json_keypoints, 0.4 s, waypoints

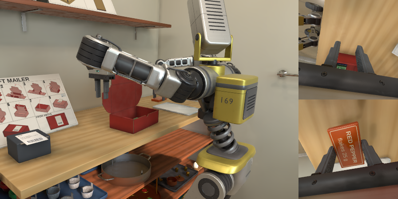R 484 -251 976, 0 -1 -100, 100 9 0, 55. L 419 253 1070, 0 0 -100, 99 10 0, 34. Base. Camera -361 889 1274, 62 -76 -21, -77 -63 3
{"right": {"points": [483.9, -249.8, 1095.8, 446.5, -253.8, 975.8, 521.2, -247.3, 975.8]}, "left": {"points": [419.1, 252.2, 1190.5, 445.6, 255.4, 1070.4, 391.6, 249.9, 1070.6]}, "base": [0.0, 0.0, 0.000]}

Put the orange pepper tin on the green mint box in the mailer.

{"right": {"points": [470.1, -107.2, 1096.4, 437.0, -110.9, 976.4, 503.6, -104.0, 976.4]}, "left": {"points": [419.1, 252.5, 1190.4, 445.7, 255.6, 1070.3, 391.7, 250.1, 1070.5]}}
